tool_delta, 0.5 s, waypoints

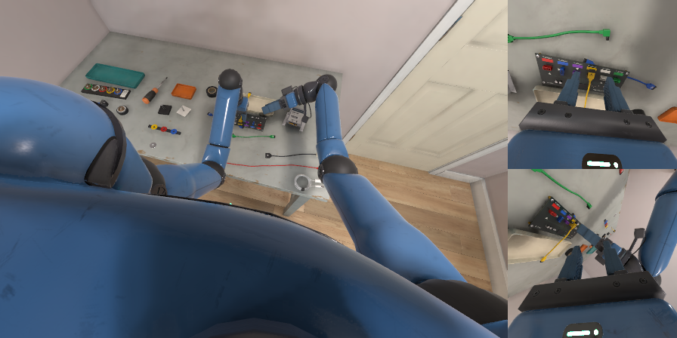R 54 575 512, -86 50 1, -33 -55 -77, 40. L -69 658 538, 4 99 15, -97 0 24, 46. Camera 721, 0 92 39, 100 0 0

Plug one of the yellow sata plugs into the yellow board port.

R500500500500500500500 L505500510500492498478
